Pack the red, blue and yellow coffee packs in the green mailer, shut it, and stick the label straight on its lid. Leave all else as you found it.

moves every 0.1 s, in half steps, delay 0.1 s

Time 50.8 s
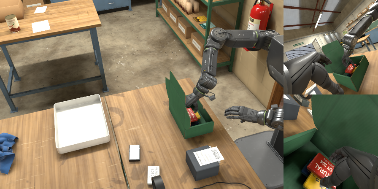C540 R541759521500600500404500473055t513503604i518571605m503571605r490571602l477567592e586694598 L586727481457578545580556480070t512503605i518423605m504417605r490417602l477425591e692704426

R521396500486496521500t500490500i500512500m500512500r500512500l500514497 L501454506540474485500t500491499i500513500m500513500r500513500
R531400499479494532500t500487499i500515499m500516500r500514500l500516495 L496462500541474487500t500488500i500507500m500512500r500512500l500505500
R536412499475492538500i500511499 L489470497542474489500t500488500i500505500m500512500r500511500l500504500
R534426500474492539500r500505500l500507496 L484482491543474491500t500488500i500503500m500505500r500505500
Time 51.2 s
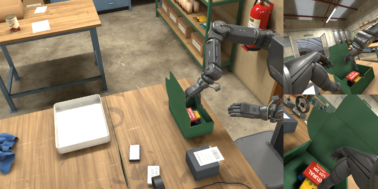C540 R544743521488599492405486472081t513492604i518586605m503586606r490585602l477583589e588686603 L586720481456570556586551504045t512492604i518436605m504432605r490433602l477434592e693703426

R528428501472492540500r500504500l500504498 L477490487542472493500t500496500i500503500m500505500r500505500l500502500
R518422504472490540500e508486544 L471498484540472494500t500497500
R508414507470488541500e509488550 L463504482541472496500m500501500r500502500
R492404511472488540500e509492550 L453510480541474496500t501494499i500504500m500501500
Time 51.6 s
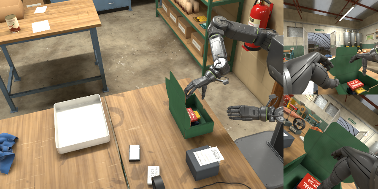C540 R547731520466591476413460471081t513489603i518589604m503589605r490590602l477588586e589683611 L582718479450559563586543528033t512485605i518439605m504438605r490439602l477437592e692704426

R480396513471488539500e508500553 L442514477543476495500t500499500i500501500m499500500
R467392515471486539500e508504553 L428516475545478494500t500495500i500502500m500502500
R460394515469486539500e506512545 L414520476547482495500t500501500i500498500m500501500
R455410509469486539500e500526534 L396524476547486495500
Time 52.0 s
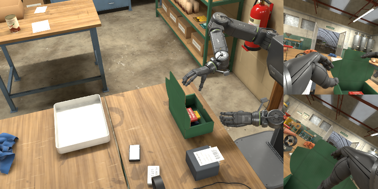C540 R543714521449576459427437474081t513489603i518589604m503589605r490590602l477588586e591682619 L572720475443544569582531548028t513481604i518441605m503439605r490439602l477437592e686708426

R450434500470488541500e492544518 L383528477549490494500
R442470486470488541500e481568494 L371530476549494494500
R440500473472490540500 L370530477546494493500
R443528465476492536500 L385526480540496494500
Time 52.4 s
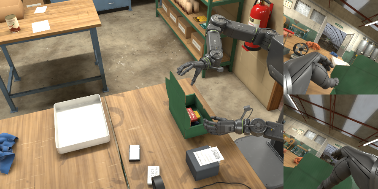C540 R534702520438555444445419481081t513489603i518589604m503589605r490590602l477588586e590687623 L553725472441526576580513558030t513482604i518440605m503440605r490439602l477437592e671715429

R454540466481494528500 L410518485532496496500
R472534477487498518500 L445508491520496498500
hold
R496506497497500504500
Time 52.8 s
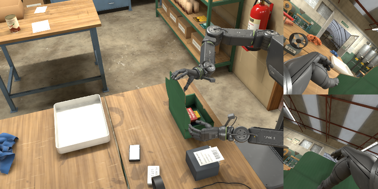C540 R527707515433539437458410488081t513489603i518589604m503589605r490590602l477588586e587700618 L538728469440515579580501561030t513482604i518440605m503440605r490439602l477437592e657717435

hold
R501500502
L501500502
hold
R503500501
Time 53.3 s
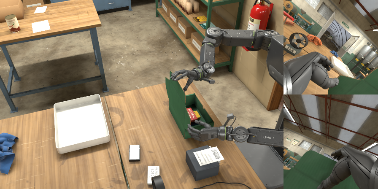C540 R526708514432538437459409489081t513489603i518589604m503589605r490590602l477588586e586702617 L537728469439514578579500561030t513482604i518440605m503440605r490439602l477437592e656717435

R505510502
R510518501
R516522505
R523518508e501506506
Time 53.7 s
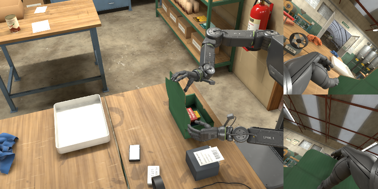C540 R527710514432539437459410489081t513489603i518589604m503589605r490590602l477588586e586703617 L538728469439514578579500561030t513482604i518440605m503440605r490439602l477437592e656718435

R528512510e502504512
R533508511e502502512
R533506511e502504512
R533506511e502502512
